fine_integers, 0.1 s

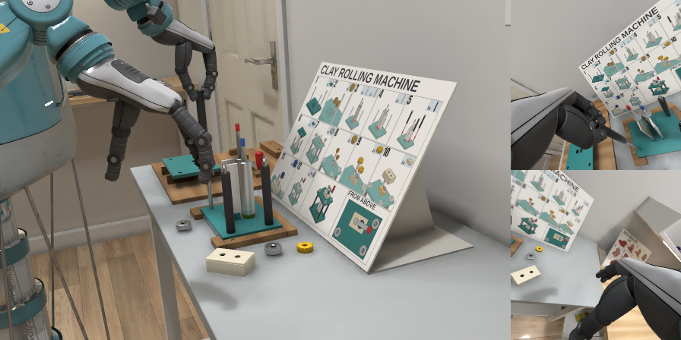R 439 -228 211, 0 0 -100, 100 0 0, 96, tips 15 -12 123, 21 106 124, 4 106 125. L 387 142 245, 1 2 -100, -64 -77 -2, 6, tips 14 -35 124, 24 -55 125, 5 -56 125. Base. Camera 679 -814 393, -20 94 -29, 98 18 -8
43883,-22830,21108,-22210,-22214,2,9600,1502,-1199,12308,2122,10561,12426,404,10631,12533,38710,14163,24487,-29335,10647,-104,604,1392,-3457,12377,2408,-5548,12534,548,-5575,12529,0,0,0

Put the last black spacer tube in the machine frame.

43882,-22823,21109,-22210,-22214,2,9600,1500,-1198,12309,2123,10560,12426,403,10630,12534,38716,14161,24149,-29335,10646,-106,0,1431,-5148,11787,2177,-4602,12159,532,-4671,12098,0,-1,0
